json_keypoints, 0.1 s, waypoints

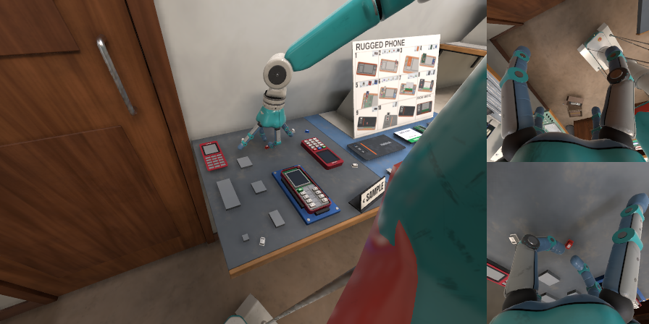R 403 -435 820, 1 4 -100, -95 32 0, 16, tips 0 -15 111, 93 0 111, 0 15 111, -96 0 109. L 452 200 1199, 0 0 -100, 0 -100 0, 126, tips 0 73 123, 73 0 123, 0 -73 123, -73 0 123. Base. Head -45 43. Camera 135 -58 1163, 52 -52 -68, -71 -71 0
{"right": {"points": [401.7, -439.8, 940.1, 420.5, -440.6, 820.2, 386.1, -428.8, 820.3], "thumb": [0.0, -14.7, 110.9], "index": [93.5, 0.0, 111.0], "middle": [0.0, 15.0, 111.2], "ring": [-96.0, 0.0, 108.8]}, "left": {"points": [452.4, 199.7, 1318.8, 452.2, 126.5, 1198.9, 452.1, 272.6, 1198.7], "thumb": [0.0, 72.7, 123.1], "index": [72.8, 0.0, 123.1], "middle": [0.0, -72.8, 123.1], "ring": [-72.8, 0.0, 123.1]}, "base": [0.0, 0.0, 0.000], "head": [-0.784, 0.751]}

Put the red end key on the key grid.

{"right": {"points": [401.7, -442.0, 929.8, 419.4, -442.3, 809.9, 387.3, -431.4, 809.9], "thumb": [0.0, -13.2, 110.9], "index": [96.3, 0.0, 108.2], "middle": [0.0, 14.0, 110.2], "ring": [-96.1, 0.0, 109.0]}, "left": {"points": [452.4, 199.4, 1319.1, 452.3, 126.4, 1199.1, 452.3, 272.5, 1199.1]}, "head": [-0.780, 0.750]}
